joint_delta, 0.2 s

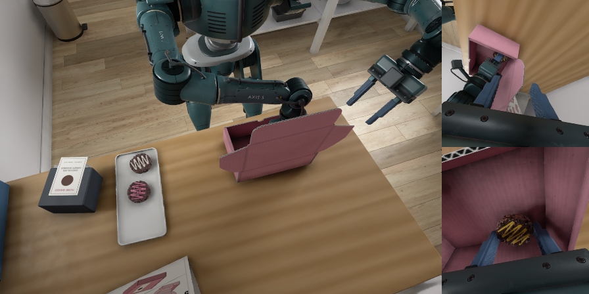R joints 91 5 -100 84 77 -79 84, 494 43 39, 26 -2 -97, 5 100 -1, 61. L joints 96 52 -80 88 116 -79 -40, 523 191 218, 12 -56 -82, 98 22 -1, 55. Torso joints 369. Base. Camera 796 -254 724, -48 14 -87, 29 96 -1

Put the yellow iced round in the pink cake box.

R481496487496478514502517 B500500500
